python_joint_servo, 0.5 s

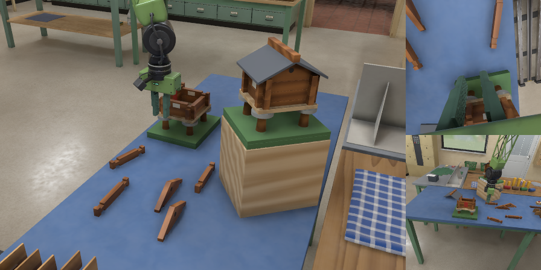R joints -7 46 119 1 15 -58, 751 80 133, 0 1 -100, -90 44 0, 23. Torso joints 782. Base. Camera 808 -998 676, 5 87 -49, 100 -5 2
arm.servo_j([-0.114, 0.806, 2.071, 0.019, 0.265, -1.020])
arm.gripper.move(0.023)
torso.move(0.782)
base.move(0.000, 0.000, 0.000)

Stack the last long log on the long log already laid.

arm.servo_j([0.043, 0.833, 2.190, -0.004, 0.119, -1.168])
arm.gripper.move(0.026)
